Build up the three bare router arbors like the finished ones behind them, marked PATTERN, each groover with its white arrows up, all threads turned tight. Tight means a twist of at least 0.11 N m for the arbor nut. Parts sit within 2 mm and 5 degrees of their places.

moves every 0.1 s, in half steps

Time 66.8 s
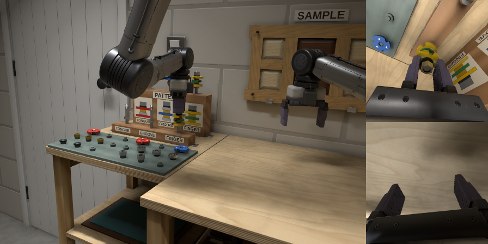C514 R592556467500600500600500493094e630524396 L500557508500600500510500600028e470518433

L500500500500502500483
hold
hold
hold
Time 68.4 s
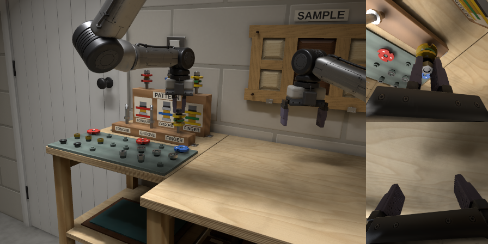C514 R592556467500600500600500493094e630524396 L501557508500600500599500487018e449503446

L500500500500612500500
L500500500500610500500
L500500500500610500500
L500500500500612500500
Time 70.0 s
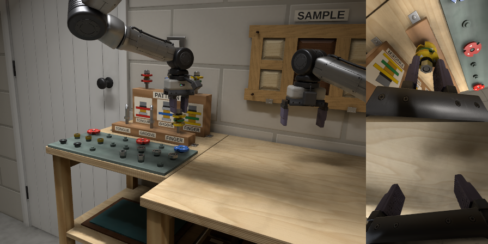C514 R592556467500600500600500493094e630524396 L500557508500600500409500459028e439483462

hold
hold
L502500500500454500500
L502500500500408500500
L500500498500390500500
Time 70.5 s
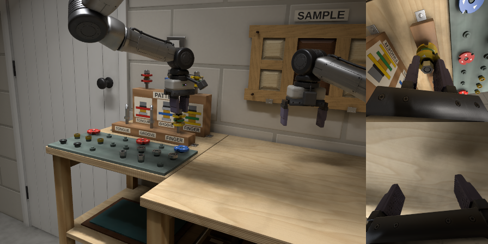C514 R592556467500600500600500493094e630524396 L501557508501600500428500431028e439486460

L498500500500388502500
L500500500500388500500
L502500500500390500500
L500500500500390500500
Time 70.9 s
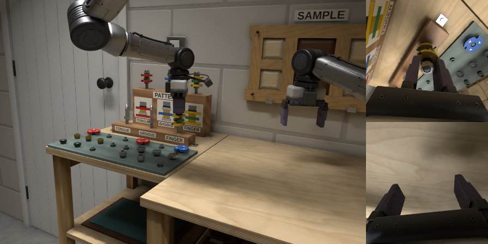C514 R592556467500600500600500493094e630524396 L501557508500600500503500400028e441491456

L500500500500388500500
L500500500500388500500
L500500500500390500500
L500500500500388500500
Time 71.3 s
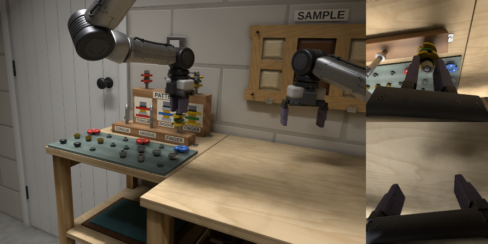C514 R592556467500600500600500493094e630524396 L501557508500600500569500428028e444497450

L500500500500388500500
L500500500500390500500
L500502500500390500500
L500502500500388500500
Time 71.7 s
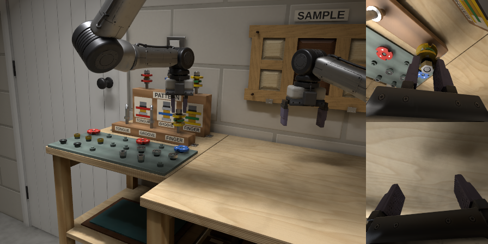C514 R592556467500600500600500493094e630524396 L501557508500600500600500503028e451505444

L500500500500388500500
L500500500500390500500
L502500500500390500500
L502500500500390500500
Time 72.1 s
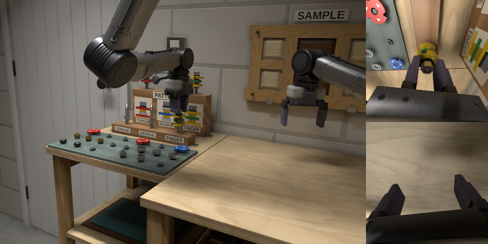C514 R592556467500600500600500493094e630524396 L501557508501600500556500583028e461513436

L500500500500398500500e555532475
L500500500500436502500
L500500500500476502500
hold
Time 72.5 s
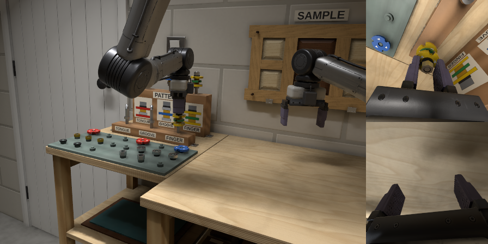C514 R592556467500600500600500493094e630524396 L501557508500600500509500600028e469518433

L498500500500502500482
hold
hold
hold
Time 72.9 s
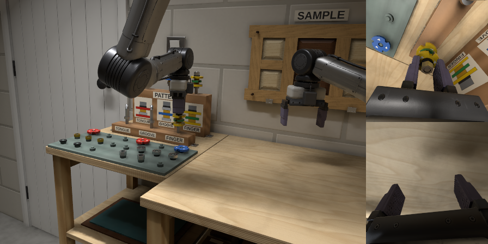C514 R592556467500600500600500493094e630524396 L500557508500600500510500599028e469518433

hold
hold
L500500500500508500500
L500500500500546500500
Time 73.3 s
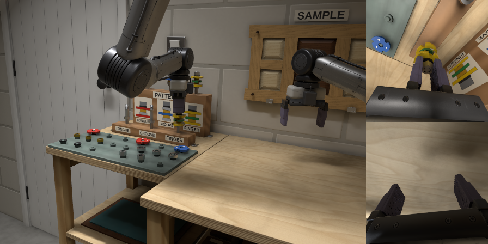C514 R592556467500600500600500493094e630524396 L501557508500600500512500599018e468518433

L500500500500588500500
L500500500500608500500
L500500500500610500500
L500500500500610500500
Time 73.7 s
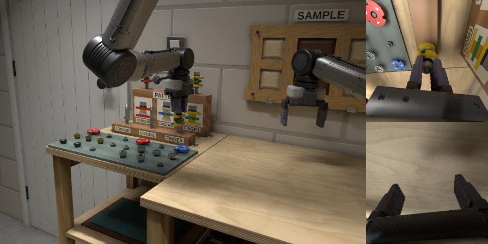C514 R592556467500600500600500493094e630524396 L501557508500600500576500565018e457511439

L500500500500612500500
L500500500500612500500
L500500500500612500500
L500500500500612500500
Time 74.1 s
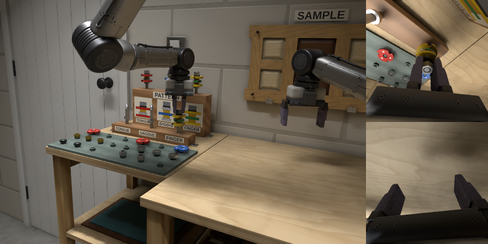C514 R592556467500600500600500493094e630524396 L501557508500600500599500487018e448503446

L500500500500610500500
L500500500500610500500
L500500500500612500500
L500500500500612500500
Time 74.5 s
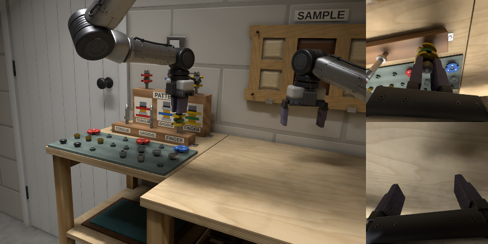C514 R592556467500600500600500493094e630524396 L501557508500600500557500418018e443495452

L500500500500612500500
L498500500500610500500
L498500500500610500500
L498500500500612500500
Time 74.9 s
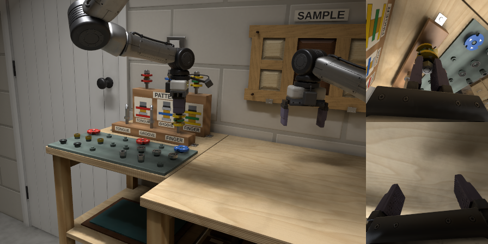C514 R592556467500600500600500493094e630524396 L501557508500600500478500403018e440489457

L498500500500612500500
L500500500500610500500
L500500500500604500510
L500500500500566500500
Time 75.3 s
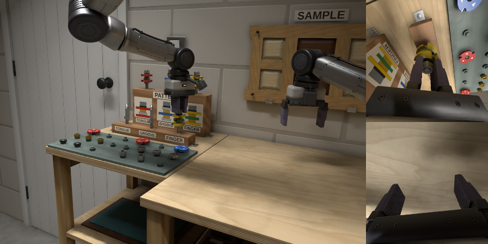C514 R592556467500600500600500493094e630524396 L501557508500600500418500442018e439484462

hold
hold
hold
L500500500
hold
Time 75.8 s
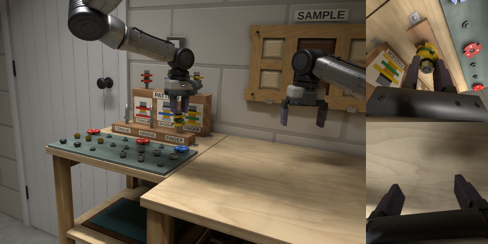C514 R592556467500600500600500493094e630524396 L501557508500600500409500459028e439484462

hold
L500500500500454500500
L500500500500408500500
L500500500500390500500
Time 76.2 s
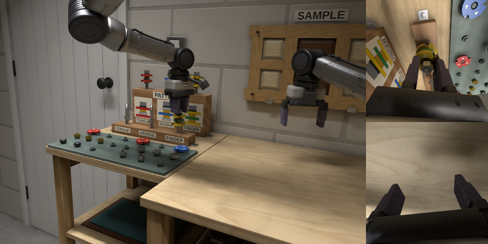C514 R592556467500600500600500493094e630524396 L501557508500600500435500424028e439486461

L500500500500390500500
L500500500500388500500
L500500500500388500500
L500500500500388500500
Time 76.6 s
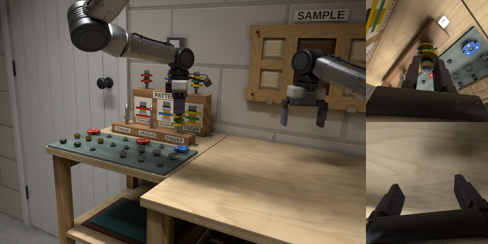C514 R592556467500600500600500493094e630524396 L501557508500600500513500401028e441491456

L500500500500390500500
L500500500500390500500
L500500500500388500500
L500502500500388502500
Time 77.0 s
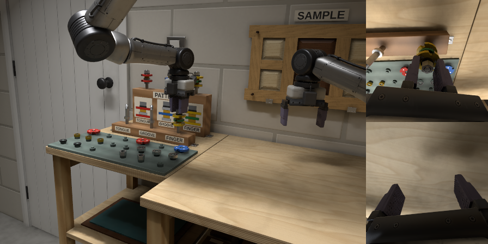C514 R592556467500600500600500493094e630524396 L500557508501600500576500436028e444497450

L502502500500390502500
L502500500500390500500
L500500500500388500500
L500500500500388500500
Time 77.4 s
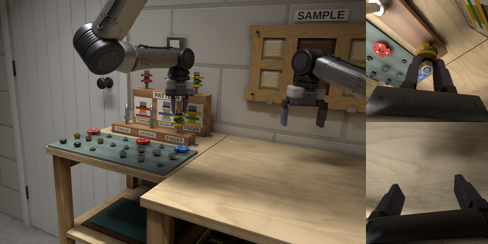C514 R592556467500600500600500493094e630524396 L501557508500600500597500524028e451505444

L500500500500388500500
L500500500500390500500
L500500500500390500500e547534472
L500500500500390502500
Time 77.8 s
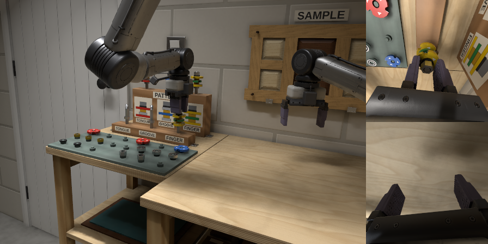C514 R592556467500600500600500493094e630524396 L500557508500600500547500588028e460513437

L500500500500396502500
L502502500500436500500
L500500500500478500500
hold
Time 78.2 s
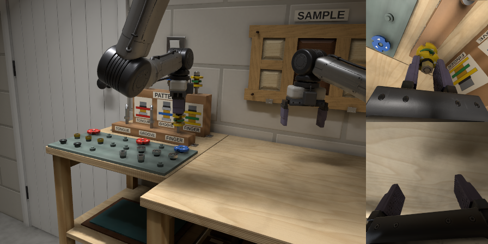C514 R592556467500600500600500493094e630524396 L500557508500600500510500600028e468517433

L500500500500500500483
hold
hold
hold
hold
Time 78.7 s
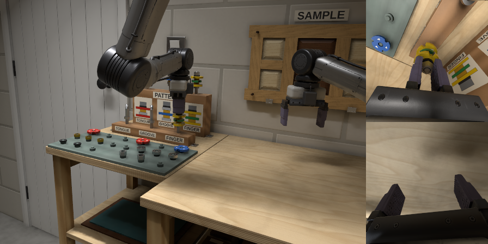C514 R592556467500600500600500493094e630524396 L501557508500600500510500600020e468518433

hold
L500500500500508500500
L500500500500548500500
L500500500500590500490
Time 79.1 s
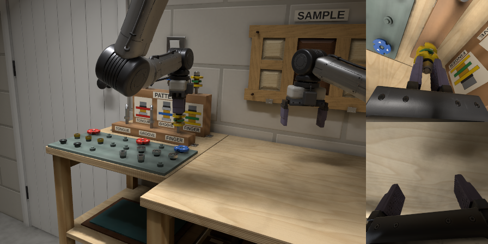C514 R592556467500600500600500493094e630524396 L501557508500600500524500597018e466516434

L500500500502608500500
L500500500502610500500e442458535
L500500500500610500500
L500500500500610500500
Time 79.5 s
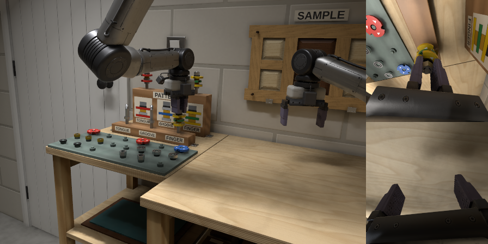C514 R592556467500600500600500493094e630524396 L501558508500600500582500557018e454508441

L500500500500612500500
L500500500500612500500
L500500500500610500500
L500500500500610500500
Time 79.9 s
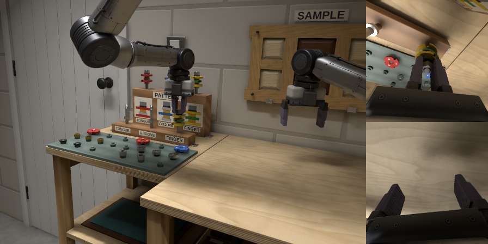C514 R592556467500600500600500493094e630524396 L501558508500600500594500467018e446500448

L500500500500612500500
L500500500500612500500
L500500500500610500500
L500500500500610500500
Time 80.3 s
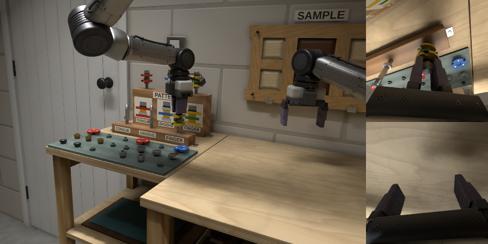C514 R592556467500600500600500493094e630524396 L501558508500600500539500408018e442493454

L498500500500610500500
L498500500500612500500
L498500500500612500500
L498500500500610500500
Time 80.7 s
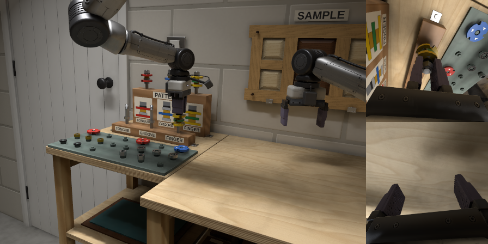C514 R592556467500600500600500493094e630524396 L501558508500600500457500410018e440487459

L500500500500610500500
L500500500500604500510
L498500500500566500500
hold
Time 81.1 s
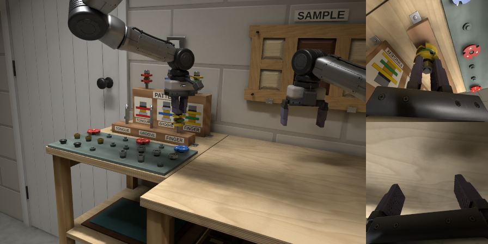C514 R592556467500600500600500493094e630524396 L501558508500600500409500458019e439483463

hold
L502500502500500500500
hold
hold
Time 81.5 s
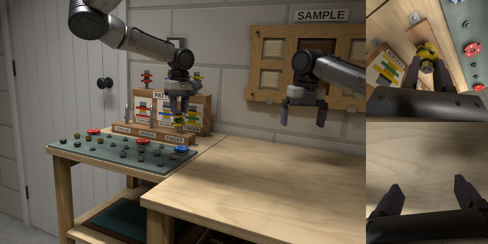C514 R592556467500600500600500493094e630524396 L501558508500600500409500459028e439483463

hold
L500498500500452500500
L500500500500406500500
L500502498500390500500
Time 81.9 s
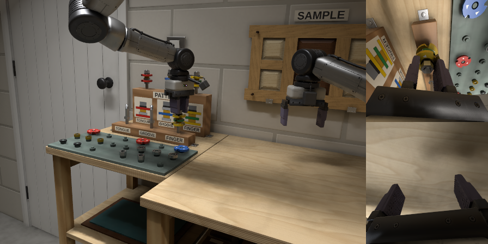C514 R592556467500600500600500493094e630524396 L501558508500600500435500424028e439485461

L500500500500390500500
L500500500500390500500
L500500500500390500500
L500500500500388500500
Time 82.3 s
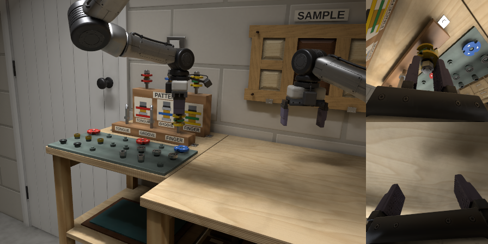C514 R592556467500600500600500493094e630524396 L501558508500600500513500401028e441490456

L500500500500388500500
L500500500500388500500
L500500500500390500500
L500500500500390502500
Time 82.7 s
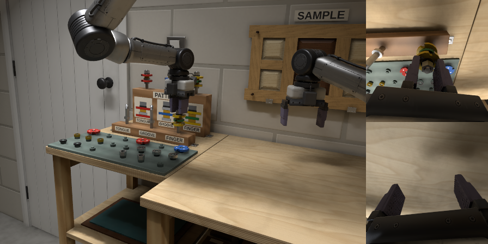C514 R592556467500600500600500493094e630524396 L500558508500600500582500443028e444496451

L502502500500388502500
L502502500500388500500
L500500500500388500500
L498500500500390500500
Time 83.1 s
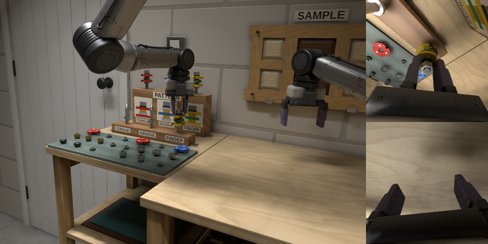C514 R592556467500600500600500493094e630524396 L501558508500600500597500524028e450504444

L500500500500390500500
L500500500500388500500
L502500500500390502500
L500500500500390502500
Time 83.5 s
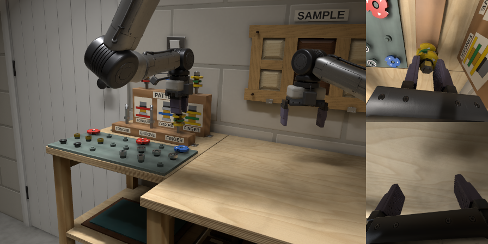C514 R592556467500600500600500493094e630524396 L501558508500600500548500588028e460512437

L500500500500396500500
L500502498500436500500e531518483
L500500500500478502500
hold
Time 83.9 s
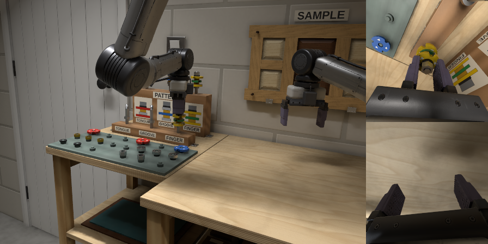C514 R592556467500600500600500493094e630524396 L500558508500600500510500600028e467517434

L502500500502502500483
hold
L500500500500500500500
hold
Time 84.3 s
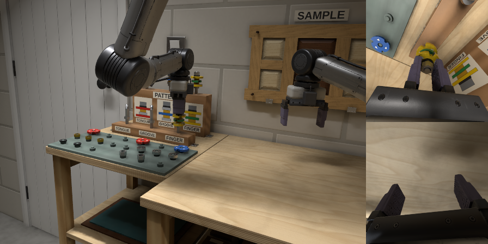C514 R592556467500600500600500493094e630524396 L501558508500600500510500600019e467517433

hold
hold
L500500500500508500500
L500500500500546500500
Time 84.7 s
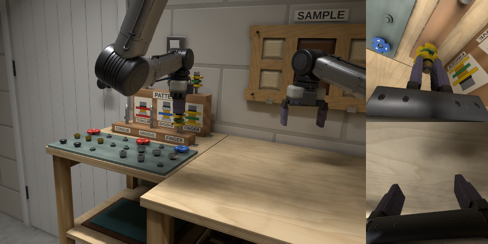C514 R592556467500600500600500493094e630524396 L501558508500600500516500599018e467517434

L500500500500588500500
L500500500500608500500
L500500500500612500500
L500500500500612500500
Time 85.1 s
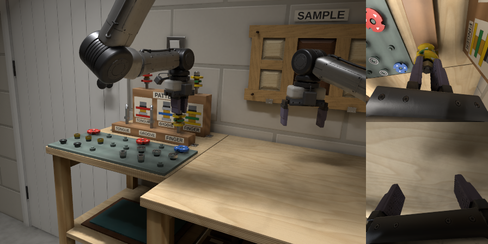C514 R592556467500600500600500493094e630524396 L501558508500600500582500557018e456510439

L500500500500610500500
L500500500500610500500
L500500500500612500500
L500500500500612500500
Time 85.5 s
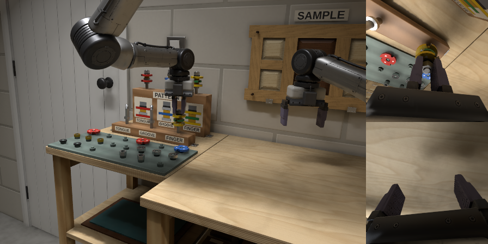C514 R592556467500600500600500493094e630524396 L501558508500600500597500477018e448502446

L500500500500610500500
L500500500500610500500
L500500500500612500500
L500500500500612500500
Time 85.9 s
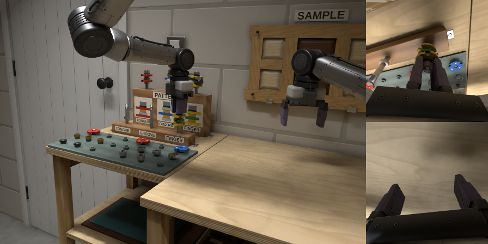C514 R592556467500600500600500493094e630524396 L501558508500600500557500418018e443495453

L500500500500610500500
L500500500500610500500
L500500500500612500500
L500500500500612500500
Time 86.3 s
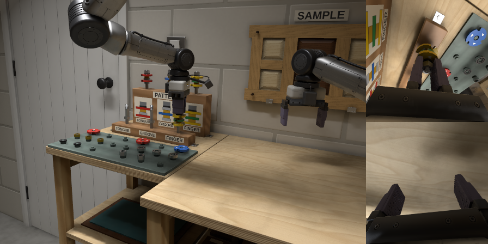C514 R592556467500600500600500493094e630524396 L501558508500600500467500406018e440489458

L500500500500610500500
L500500500500610500500
L500500500500604500500
L500500500500566500500
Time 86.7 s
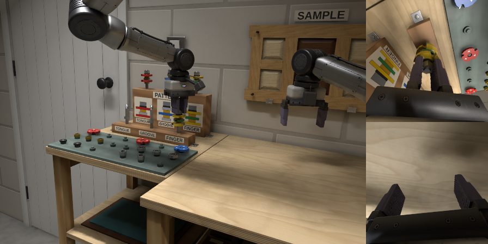C514 R592556467500600500600500493094e630524396 L501558508500600500411500454019e439484462

L500500500500526500500
hold
hold
L500500500500502500513
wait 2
